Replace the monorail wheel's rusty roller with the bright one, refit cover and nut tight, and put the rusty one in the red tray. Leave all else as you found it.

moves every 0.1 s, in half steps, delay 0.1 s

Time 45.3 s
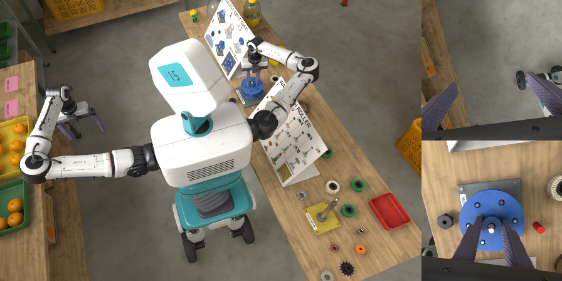C558 R539807526500600500600500509035e586725469 L348772431500600500596500530128e351706356

R500462500
R500446500
R500436500
R503436501
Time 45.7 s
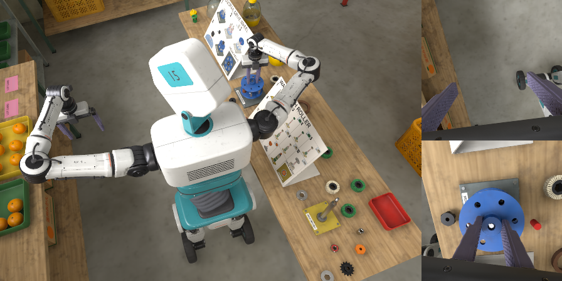C558 R539800526500600499600500509035e586724468 L348772431500600500596500530128e351706356

R518446502502504499500
R542460505500508500500
R573474509500512500500
R599488511500518500500e533502467
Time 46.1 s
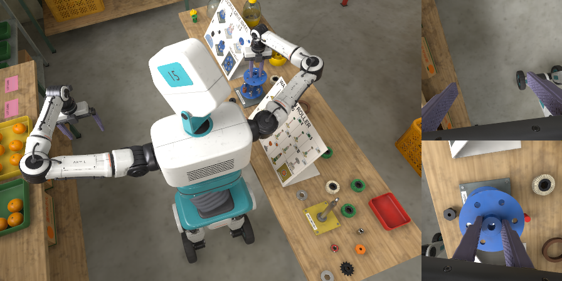C558 R544789526500600500600500506035e588721466 L348772431500600500596500530128e351706356

R614494512500520500500e535506465
R618494512500520500500e529508469
R618496512501522497500
R616498511501522497500
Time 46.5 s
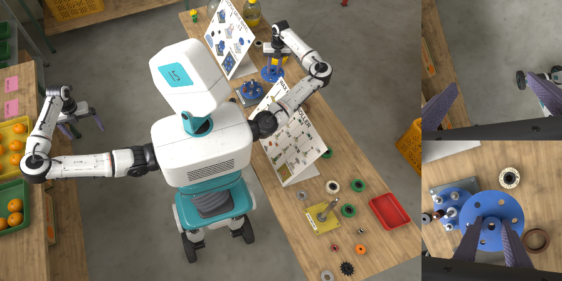C558 R568788529499600499600501492035e595722459 L348772431500600500596500530128e351706355

R607506510499522498500
R596518509499522498500
R577538510501520497500
R555560507501520497500
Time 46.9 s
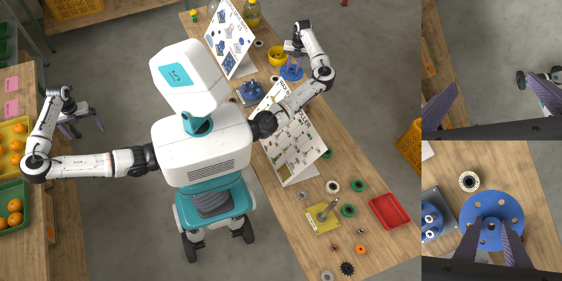C558 R592790531499600499597500475035e598725456 L348772431500600500596500530128e351706355

R529584505502520499500
R511600501502520499500
R502598499499518498500
R498588501500516500500e487522517
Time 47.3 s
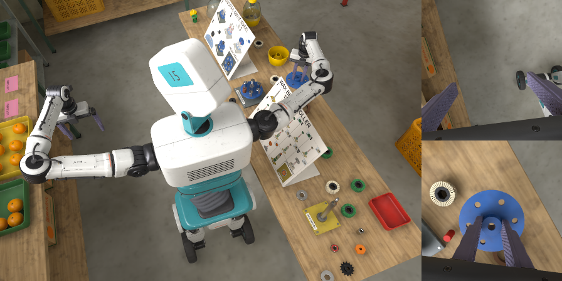C558 R600809532500600500592500460035e597730457 L348772431500600500596500530128e351706355

R498564501500510500500e488514515
R497540499e491510510
R497520499e496506506
R499512498500502500519
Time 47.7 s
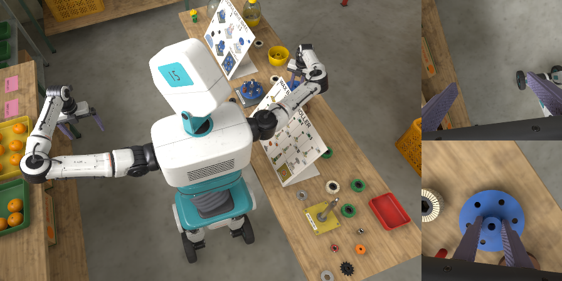C558 R600825532500600500588500453035e595734461 L348772431500600500596500530128e351706356

hold
R500500500
hold
hold
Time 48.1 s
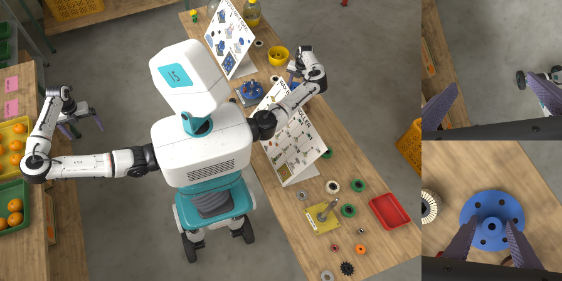C558 R600826532500600500588500452054e594735461 L348772431500600500596500530128e351706356

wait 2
R500492500
R500478500
R498454501
R497432499
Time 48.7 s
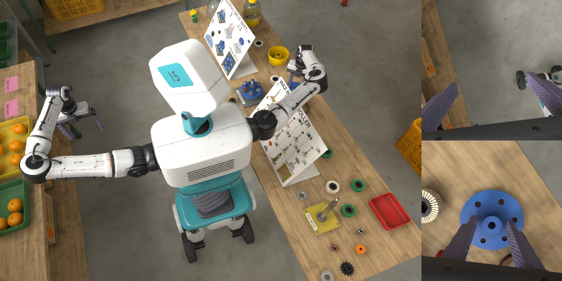C558 R600824532500600500588500452054e595734461 L348772431500600500596500530128e351706356

R496414499
R489408498500502500480
R473416496500508500500
R456430494499514498500
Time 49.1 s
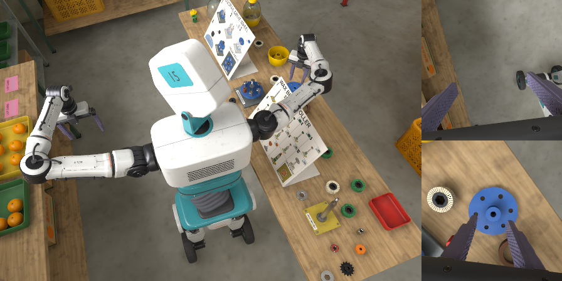C558 R598806532500600500588500452054e598729457 L348772431500600500596500530128e351706356

R434450491497520499500
R418468488498524501500
R402484485500528500500e495484504
R389494483501532502500
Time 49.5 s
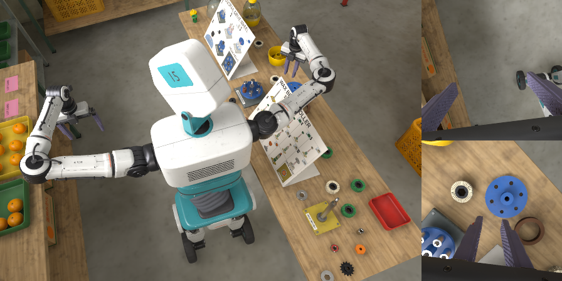C558 R587795530501600500581500442034e598726456 L348772431500600500596500530128e351706356

R385498484499534503500
R384502483499534503500
R382502483499534503500
R384500483499534503500
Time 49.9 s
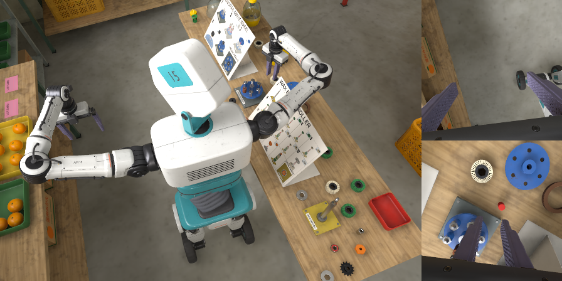C558 R560794526501600500562500422034e595723460 L348772431500600500596500530128e351706356

R389500483500534500500e459482535
R398500486500532500500e457480534
R422500489501524502500
R451500493499514503500
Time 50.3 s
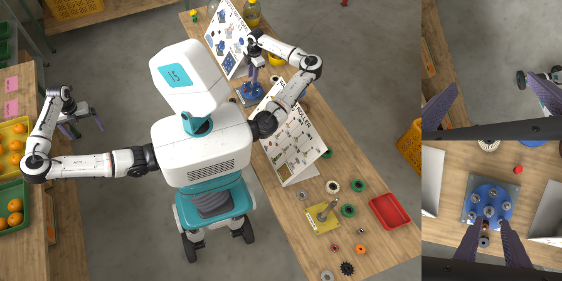C558 R535794523501600500540500409034e585720468 L348772431500600500596500530128e351706356

R478500497499506503500
hold
hold
hold
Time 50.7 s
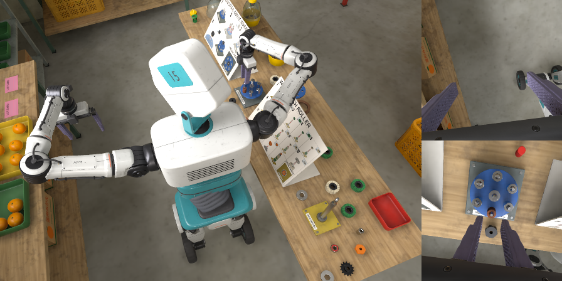C558 R529794522500600500534500406034e582719470 L348772431500600500596500530128e351706356

R500512500
R500526500
R500546500
R500562500
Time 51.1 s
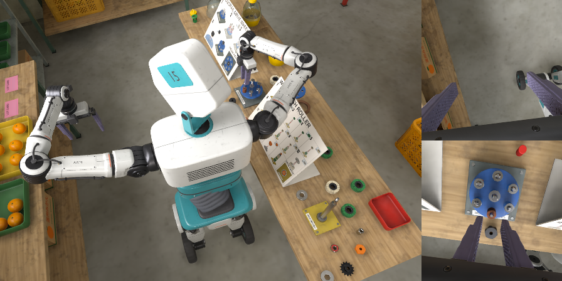C558 R529796522500600500534500406034e582720470 L348772431500600500596500530128e351706356

R500564500
R500556500
R500538500
R500522500
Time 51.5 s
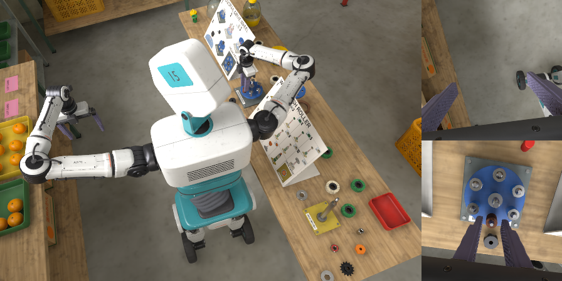C558 R529810522500600499534499406034e582725472 L348772431500600500596500530128e351706356

R500510500
hold
R500500500
R500500500500502500476
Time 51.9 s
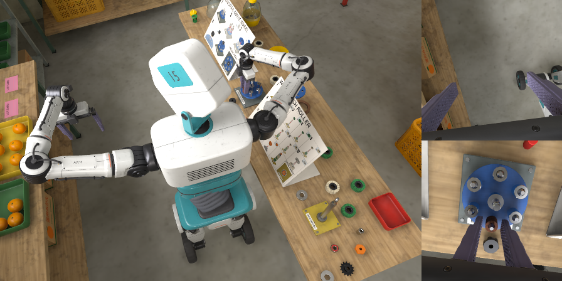C558 R528813522500600500534500406034e581726472 L348772431500600500596500530128e351706356

hold
hold
hold
hold
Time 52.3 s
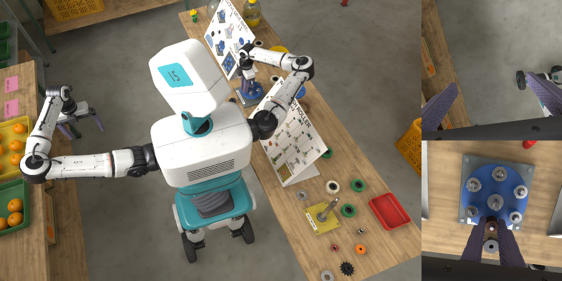C558 R528813522500600499534500406021e581726472 L348772431500600500596500530128e351706356

hold
R500490500
R500478500e501484497
R500460500
R500444500
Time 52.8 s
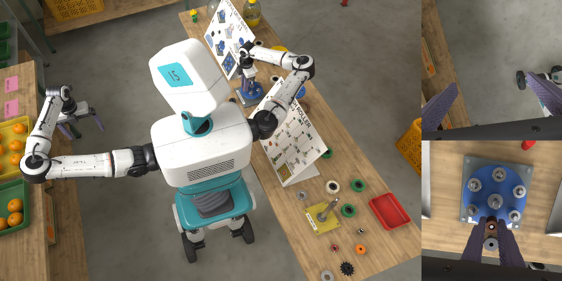C558 R529809522500600500534500406021e582725472 L348772431500600500596500530128e351706356

R503436501
R511438502
R534448505
R559460512
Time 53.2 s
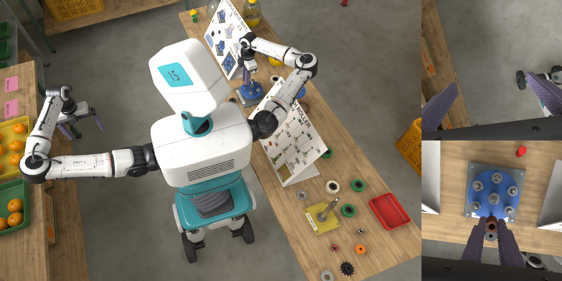C558 R530796522500600500534500406021e583721470 L348772431500600500596500530128e351706356

R586476517
R606490521
R618498523
R620500522e528504471
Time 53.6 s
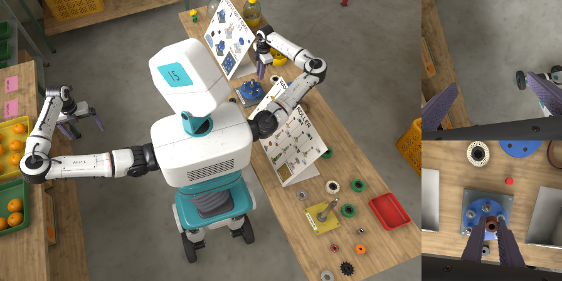C558 R551791526499600499534500406021e591721464 L348772431500600500596500530128e351706355

R620500522
R620498522
R617502521501500497500
R606502521
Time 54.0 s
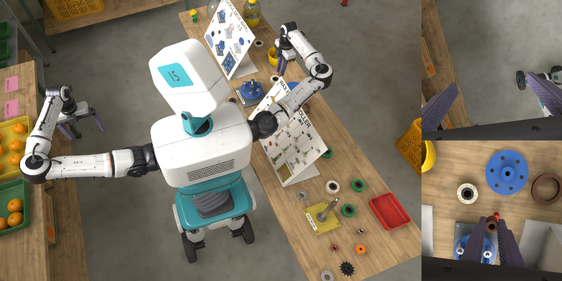C558 R578791531499600499534500406021e596723458 L348772431500600500596500530128e351706355

R579500515
R550498510
R523498507
hold
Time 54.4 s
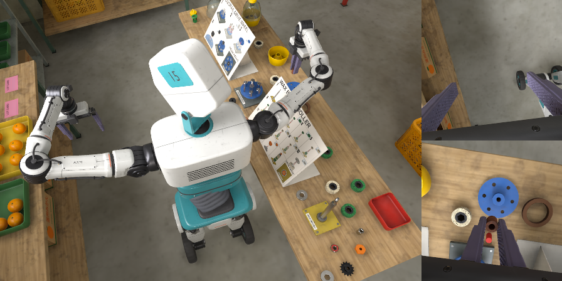C558 R593791534499600500534500406021e596724458 L348772431500600500596500530128e351706355

hold
hold
hold
B500500495
B500500487
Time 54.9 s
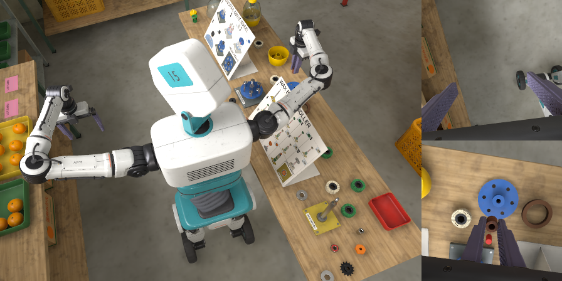C558 R593791534500600500534500406021e596724459 L348772431500600500596500530128e351706356

B500500478
R502502499 L501500502 B500500469
B500500461
R501500497 B500500453
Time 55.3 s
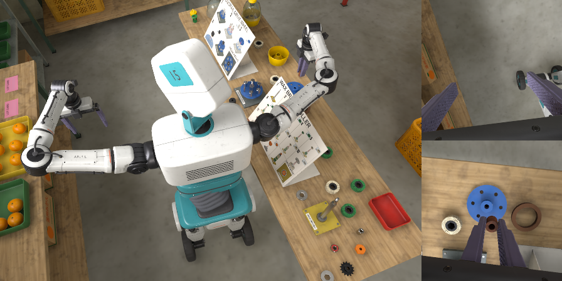C558 R601791528500600500529500404021e601724451 L351772437500600500597500525128e350706364

B500500446
B500500440
R502500499 L503500501 B500500434
B500500429
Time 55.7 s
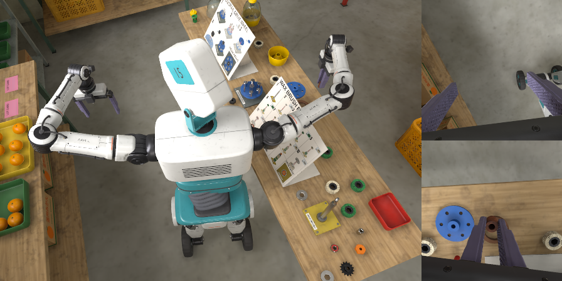C558 R625792504500600500512500401021e611725431 L363772460500600500600500507128e349706386

B500500425
B500500423
B500500422
B500500421
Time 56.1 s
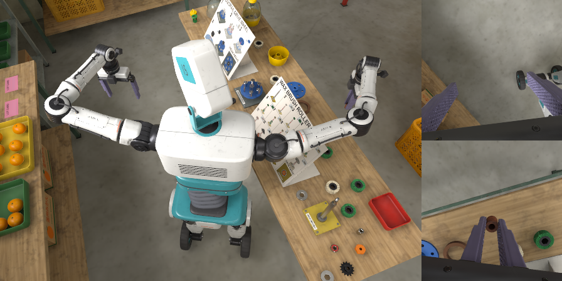C558 R651792468500600500489500401021e619725400 L385772485500600500599500484128e354705417

B500500421
B500500422
B500500425
B500500428
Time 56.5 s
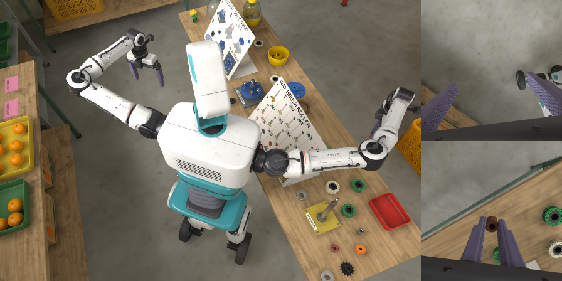C558 R667792425500600500465500406021e620725366 L414772506500600500592500461128e367705447

B500500433
B500500438
B500500444
B500500451
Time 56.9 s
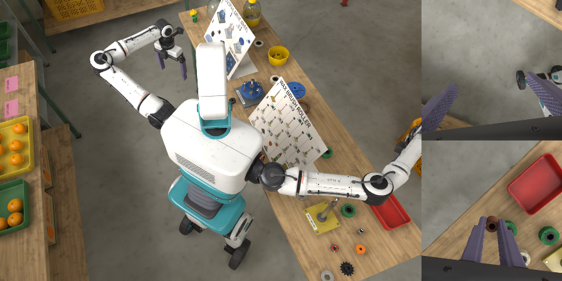C558 R673792385500600500446500416021e615725337 L442772517500600500582500442128e384705470

L498500501 B500500459
R499498503 B500500468
B500500476
B500500485
